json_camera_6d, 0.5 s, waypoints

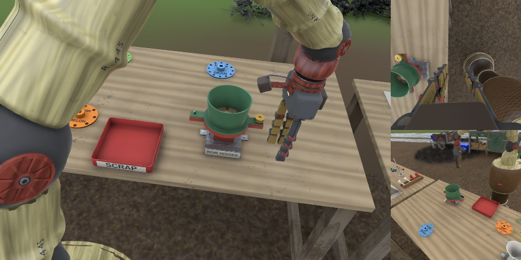R 197 35 780, -11 71 70, -2 70 -71, 42. Camera 829, 5 -71 -71
{"arm": {"position": [0.197, 0.035, 0.780], "rotation": [0.994, 0.093, 0.057, -0.024, 0.700, -0.713], "gripper": 0.042}}

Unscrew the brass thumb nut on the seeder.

{"arm": {"position": [0.223, -0.051, 0.890], "rotation": [0.809, 0.517, -0.280, -0.566, 0.558, -0.607], "gripper": 0.042}}
